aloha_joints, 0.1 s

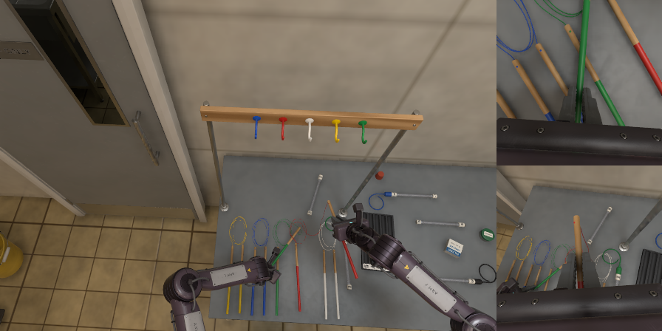R joints 121 58 -105 109 -63 -1 -49, 590 -208 355, 59 21 -78, 24 -97 -9, 9. L joints 95 19 -125 98 -42 -11 -53, 486 18 38, 23 -19 -95, -64 -77 0, 9. Torso joints 714. Base. Camera 215 118 1533, 45 -2 -89, -3 -100 0
[1.666, 0.323, -2.185, 1.715, -0.736, -0.183, -0.919, 0.08, 2.120, 1.021, -1.830, 1.905, -1.093, -0.025, -0.859, 0.08, 0.714, 0.000, 0.000, 0.000]

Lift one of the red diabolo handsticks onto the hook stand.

[1.666, 0.324, -2.185, 1.716, -0.735, -0.184, -0.919, 0.00, 2.120, 1.021, -1.830, 1.905, -1.094, -0.025, -0.859, 0.00, 0.714, 0.000, 0.000, 0.000]
